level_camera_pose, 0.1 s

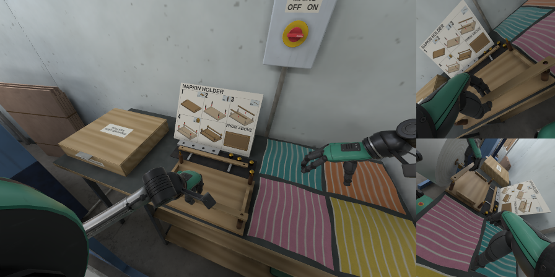R 359 432 323, 0 100 1, -89 0 46, 96, tips 15 -12 123, 21 106 124, 4 106 125, -13 107 122, -28 104 102. L -53 493 288, 1 100 -2, -35 -1 -94, 16, tips 15 -34 123, 23 -64 126, 6 -65 125, -10 -43 56, -22 -42 51. Base. Head 22 38. Camera 602, -1 65 76, 100 2 0
R590608331500600501411500546096t500500500i500500500m500500500r500500500l500500500 L487623322501600498465499406016t500500500i500500500m500500500r500500500l500500500 B500500500 E500500

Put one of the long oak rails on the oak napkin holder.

L487623322501600499465499406001t502482493i499512496m501508497r500500501 E501499
